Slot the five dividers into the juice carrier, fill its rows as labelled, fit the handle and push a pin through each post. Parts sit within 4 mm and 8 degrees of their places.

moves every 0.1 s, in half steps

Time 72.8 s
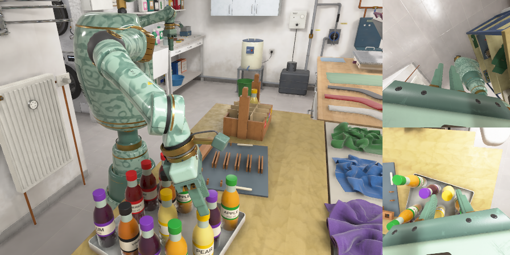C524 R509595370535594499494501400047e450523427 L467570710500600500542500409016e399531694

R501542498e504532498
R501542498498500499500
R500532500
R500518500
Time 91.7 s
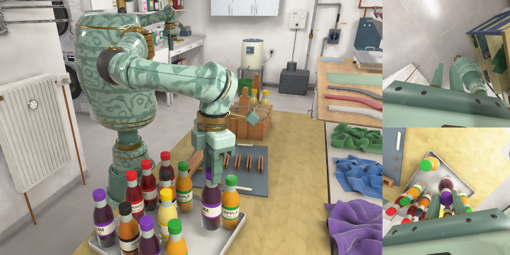C524 R513586385500600501537500407029e454531426 L467570710500600500542500409016e399531694

R509388518500488500500e501452503
R516392534500486500500e502452504
R523404556500486500500
R529422575500486500500
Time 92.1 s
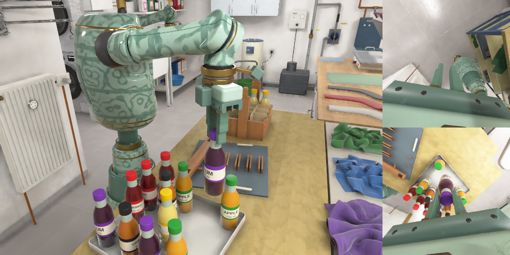C524 R516564392500600500546500411029e454521427 L467570710500600500542500409016e399531694

R538444590501486498500
R543464598501486498500
R544482604501486498500e517502499
R543492608500488500500e526514498
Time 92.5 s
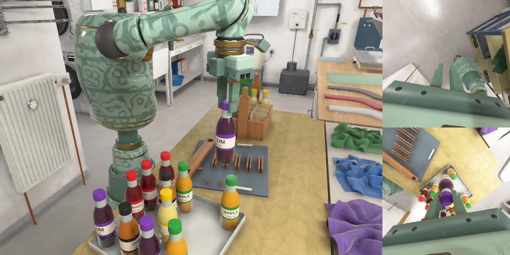C524 R523556409500600500553500415029e455518428 L467570710500600500542500409016e399531694

R543498608500488500500
R545498609503488499500
R545500609503488499500
R545500609501488498500
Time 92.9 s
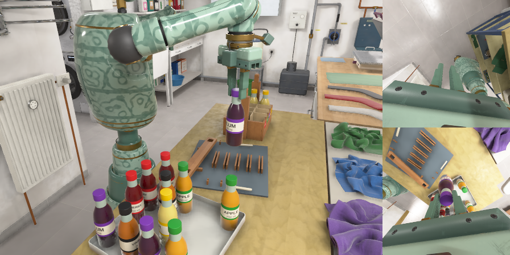C524 R532556431500600500561500420029e464520428 L467570710500600500542500409016e399531694

R544500606500488500500
R544500606502490501500e573522513
R543502608503490499500
R543502608501488498500
